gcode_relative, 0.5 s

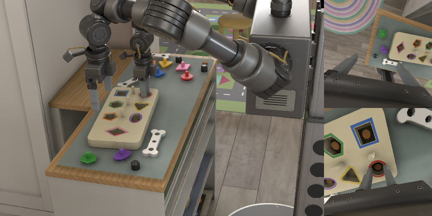R 524 -80 53, 0 0 -100, -4 -100 0, 31. L 541 331 258, 0 0 -100, 0 -100 0, 110. Base. Camera 44 1634 1024, 20 -84 -51, -98 -22 -4

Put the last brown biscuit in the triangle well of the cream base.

T1 G91 G1 X-37.7 Y-75.4 Z19.0
T2 G91 G1 X0.0 Y0.3 Z-0.1
